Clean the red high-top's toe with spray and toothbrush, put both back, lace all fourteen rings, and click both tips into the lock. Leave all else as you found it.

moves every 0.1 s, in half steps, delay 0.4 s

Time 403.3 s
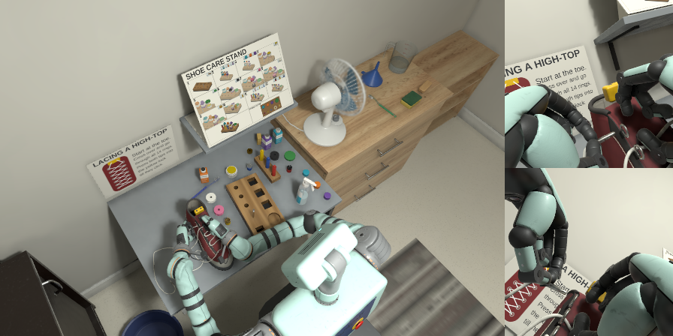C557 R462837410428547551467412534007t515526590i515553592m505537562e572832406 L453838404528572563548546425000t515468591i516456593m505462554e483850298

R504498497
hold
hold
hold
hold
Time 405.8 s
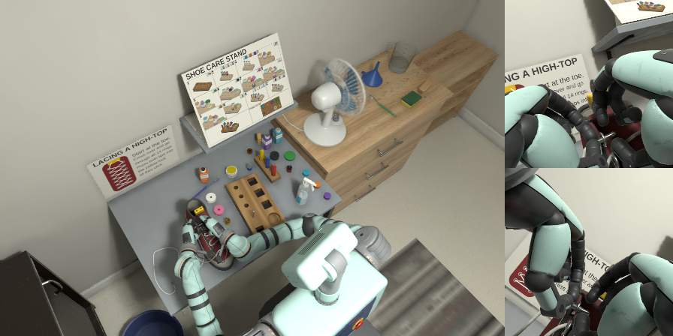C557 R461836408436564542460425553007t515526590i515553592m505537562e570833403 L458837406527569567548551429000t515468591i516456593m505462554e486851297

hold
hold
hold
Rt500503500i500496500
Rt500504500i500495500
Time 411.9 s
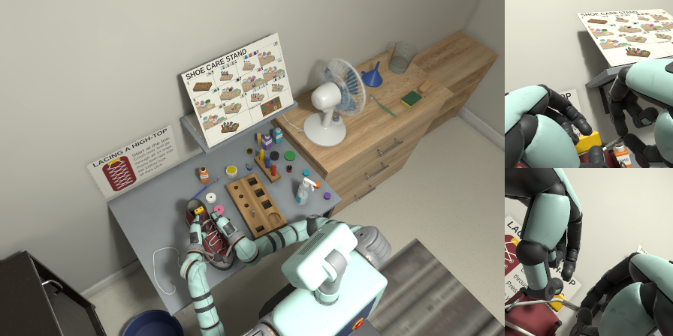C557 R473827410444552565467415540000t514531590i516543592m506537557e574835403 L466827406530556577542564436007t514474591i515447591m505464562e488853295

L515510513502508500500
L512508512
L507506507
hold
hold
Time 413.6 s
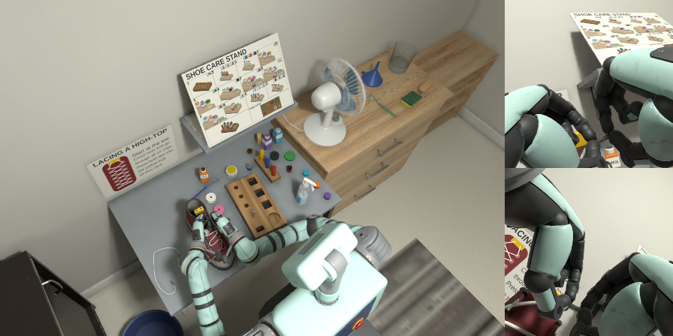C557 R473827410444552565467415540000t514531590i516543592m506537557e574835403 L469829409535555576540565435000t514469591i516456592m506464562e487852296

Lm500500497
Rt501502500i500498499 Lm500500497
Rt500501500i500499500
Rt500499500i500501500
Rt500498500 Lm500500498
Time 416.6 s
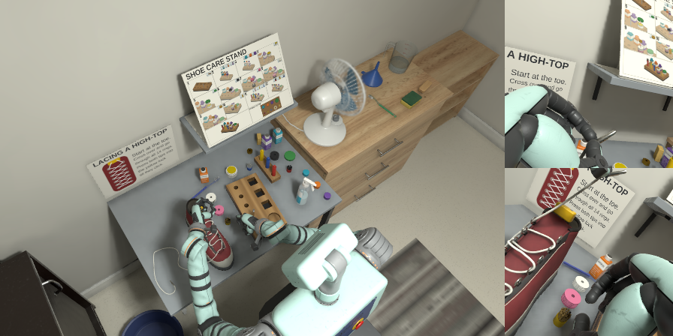C557 R501837404468595502443479580007t514526590i515553592m506536562e587847394 L473808416560541569570516430000t515469590i516456592m506462554e479844311

L476446480521486473500e487490505
L474448483522486475500e496492511
L474448481518488478500e502492520
L475448478517490480500
L475448476513492485500
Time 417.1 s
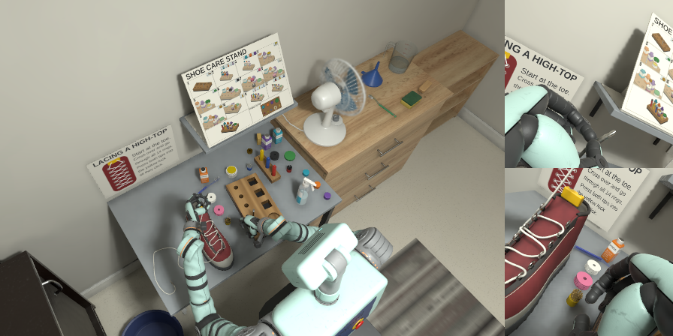C557 R504838402473596493442490581007t514526590i515553592m506536562e587846395 L468794414561516578578505438000t515469590i516456592m506462554e477842314

L475448474512492488500
L472450473512492488500
L472450473512492488500
L473448475512492488500
L473450475512492488500
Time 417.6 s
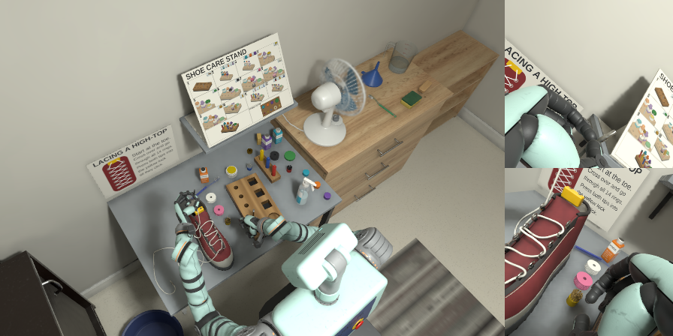C557 R504838402473596493442490581007t514526590i515553592m506536562e587846395 L459779409553493584584498446000t515469590i516456592m506462554e477841315

L475450474512492488500
L474448472510492488500
L472448473510492488500
L473448475512492488500
L473448475512492488500
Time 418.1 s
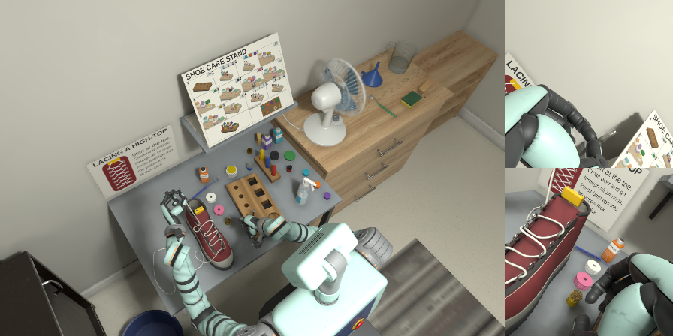C557 R504838402473596493442490581007t514526590i515553592m506536562e587846395 L450764402545477586588493453000t515469590i516456592m506462554e474837318

L477452474510492488500
L487470484507494493500
L499490494
hold
hold
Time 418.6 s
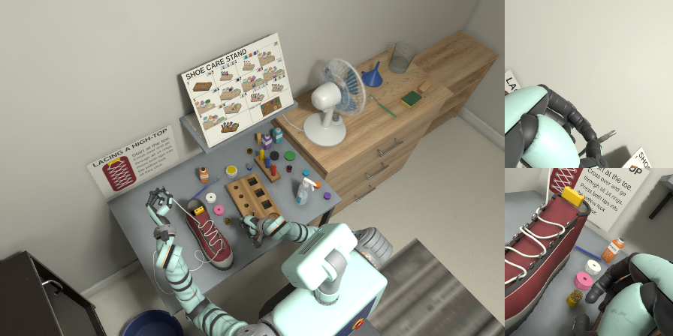C557 R504838402473596493442490581007t514526590i515553592m506536562e587846395 L441750395535464586590487458000t515469590i516456592m506462554e470831323

hold
hold
R503500495
R503500493
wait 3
L500514498492502512500
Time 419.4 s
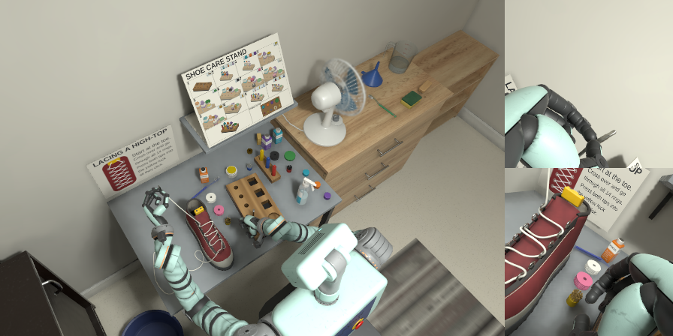C557 R504838402473596493442490581007t514526590i515553592m506536562e587847395 L440747394533462586590486460000t515469590i516456592m506462554e469829325

L494528501485502525500e479498478
L492532502482500532500
L494534501482500532500
L494534503482502532500
L494532503482502532500
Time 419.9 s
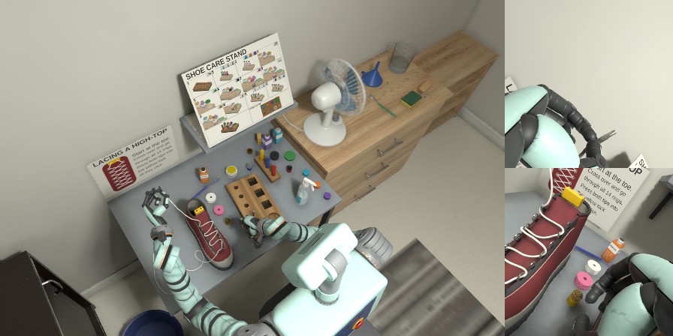C557 R504838401473596493442490581007t514526590i515553592m506536562e587847395 L439750395536467588591490459000t515469590i516456592m506462554e468829323

L494532503482502532500
L494532503482502532500
L494534503481500530500
L494532503481500530500
L497532505482502532500
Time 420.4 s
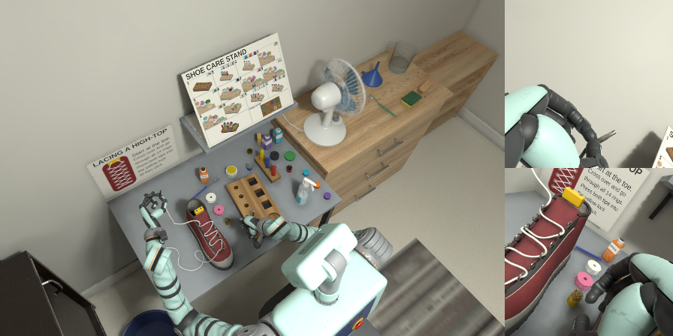C557 R504838401473596493442490581007t514526590i515553592m506536562e587847395 L437760397542495591590511459000t515469590i516456592m506462554e461829313

L497534505482502532500e492488502
L496532503482500532500e493488505
L497532505482500532500e491486506
L497534505481500530500e491486506
L497534505481502530500e493486507
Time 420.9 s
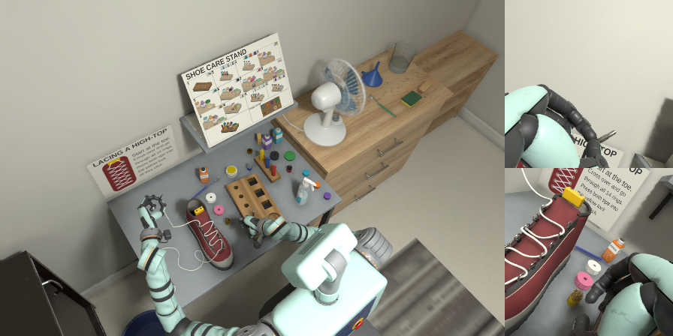C557 R504838401473596493442490581007t514526590i515553592m506536562e587847395 L434771398540524588583531454000t515469590i516456592m506462554e456827306

L497532505482502532500
L497532505482500532500
L497534505481500530500
L499534504481502530500
L497534505482502532500
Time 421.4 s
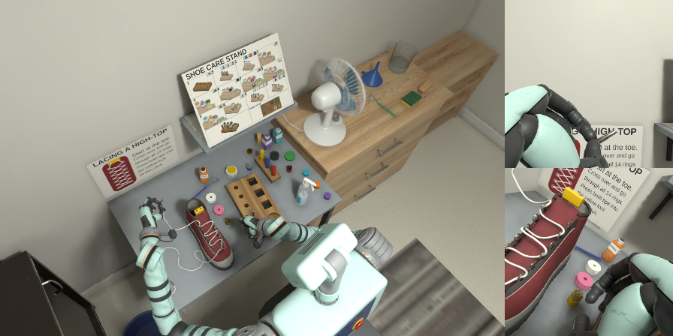C557 R504838401473596493442490581007t514526590i515553592m506536562e587846395 L432781400530550581571545446000t515469590i516456592m506462554e454825302

L497534507482500532500
L499534506482500532500
L499536506483500530500
L498546509486500523500
L498560511489502516500
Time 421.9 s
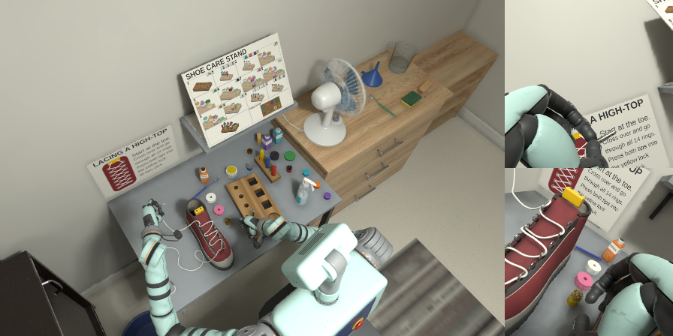C557 R504838401473596493442490581007t514526590i515553592m506536562e587846395 L429792402512570570555555437000t515469590i516456592m506462554e452823300

L497574515491502508500
L496586519
L496590521498500498500e530530529
L494590522498498498500
L496590521498498498500
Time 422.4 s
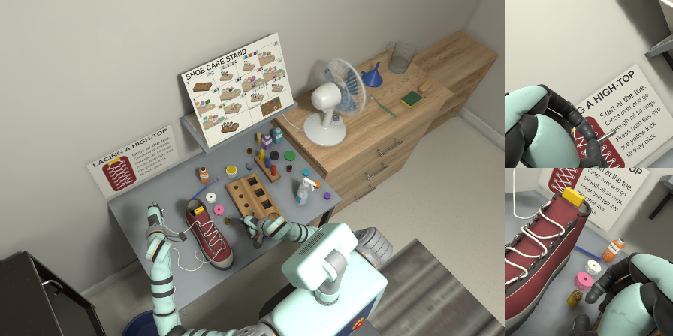C557 R504838401473596493442490581007t514526590i515553592m506536562e587846395 L427806405495580560542556429000t515469590i516456592m506462554e453824299

L498590519495500497500
L502586512491506496500
L507584505484510493500
L512580498478514490500
L515576493473518489500
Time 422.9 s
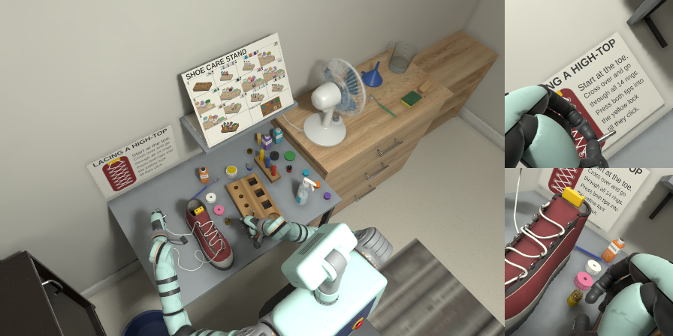C557 R504838401473596493442490581007t514526590i515553592m506536562e587847395 L425831411496582558543553427000t515469590i516456592m506462554e460833300

L517574491473520487500
L519568492473520487500
L522550488474524493500
L526530485477528496500
L526522485479528496500
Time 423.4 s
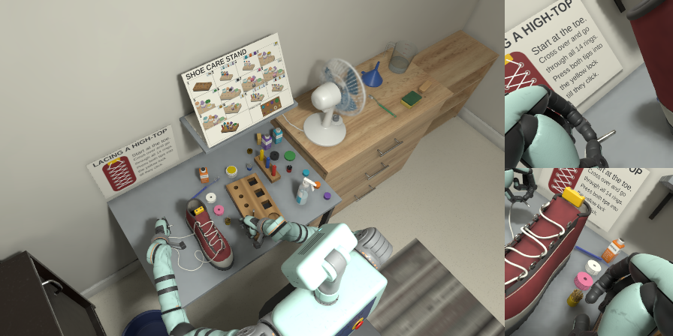C557 R504838401473596493442490581007t514526590i515553592m506536562e587847395 L427855411510591541537535414000t515469590i516456592m506462554e459831302

L527522482479528496500
L527522482479530496500
L528520486481528498500
L522516490487516498500
L517510491
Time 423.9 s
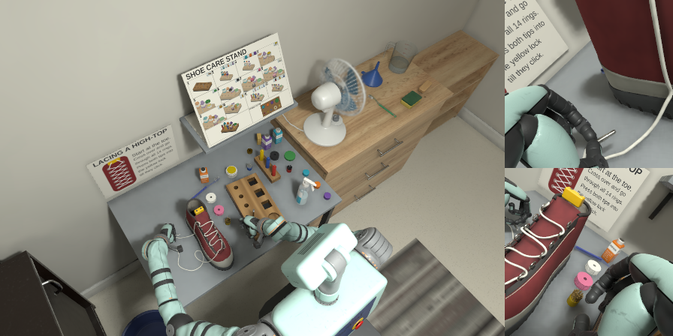C557 R504838401473596493442490581007t514526590i515553592m506536562e587847395 L432867408523596515515512402000t515469590i516456592m506462554e457827308

L517508493
L517508493
hold
hold
hold
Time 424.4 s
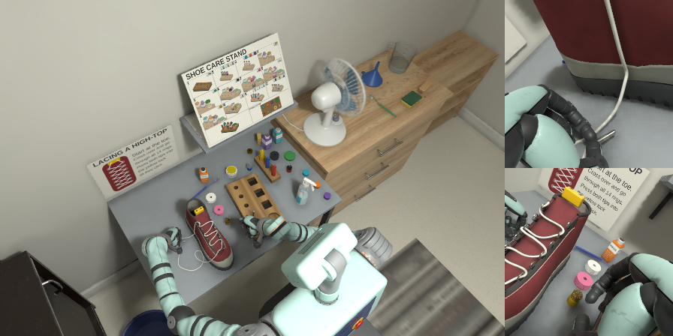C557 R504838401473596493442490581007t514526590i515553592m506536562e587847395 L437874405527596499499500400000t515469590i516456592m506462554e457824313

hold
hold
hold
hold
L504494497
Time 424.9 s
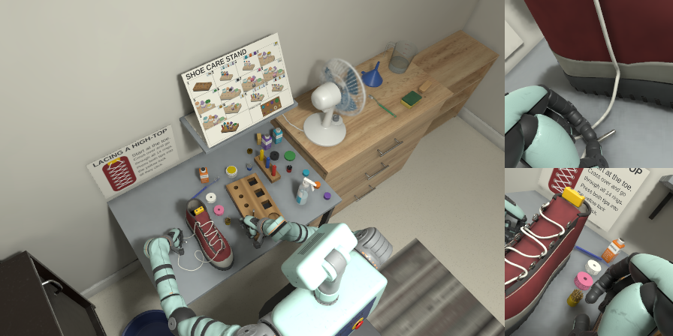C557 R504838401473596493442490581007t514526590i515553592m506536562e587847395 L438875405527596500499500400000t515469590i516456592m506462554e458826313

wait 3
Lt500498499i500502499
Lt500500499i500501500
Lt500501500i500499500
Lt500502500i500498500
Lt500503500i500497500
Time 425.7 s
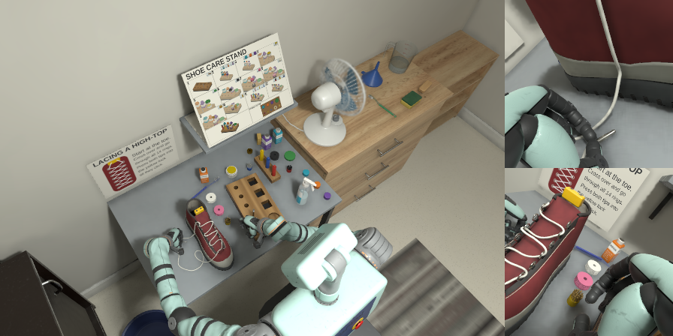C557 R504838401473596493442490581007t514526590i515553592m506536562e587847395 L438875405527596500499500400000t515469590i516456592m506462554e458826313

Lt500506500i499492500m500501503
Lt500504500m500500505
Li499494500m500501506
Lm500500505
Lm500500504
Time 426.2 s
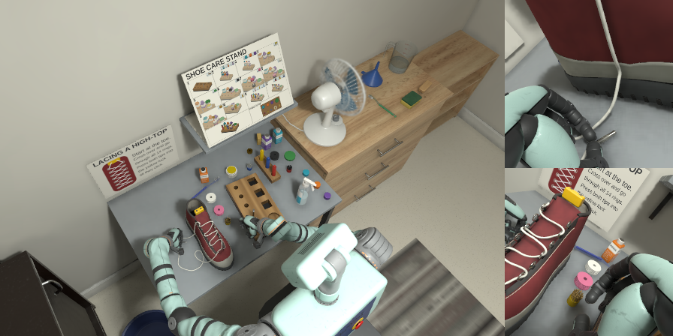C557 R504838401473596493442490581007t514526590i515553592m506536562e587847395 L438875405527596500499500400000t515471590i516455592m506462554e458826313

L503486495
L503468495t500499500
L504454491500494502500
L505448483500484502500
L505446473498474500500
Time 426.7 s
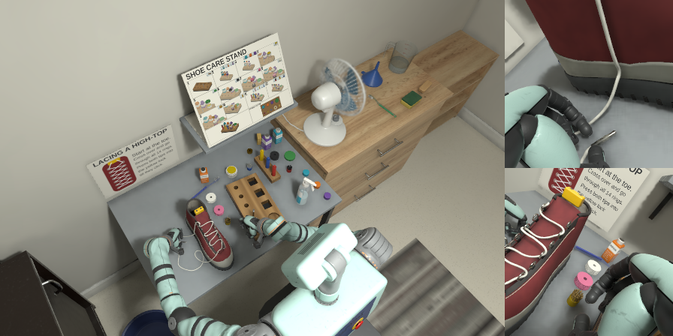C557 R504838401473596493442490581007t514526590i515553592m506536562e587847395 L438875405527596500499500400007t515475590i515447592m506463561e458826313

L504448467498466500500
L503456465500464500500
L503468465498464500500
L505482464498464500500e502506489
L505494464498464500500e509514492
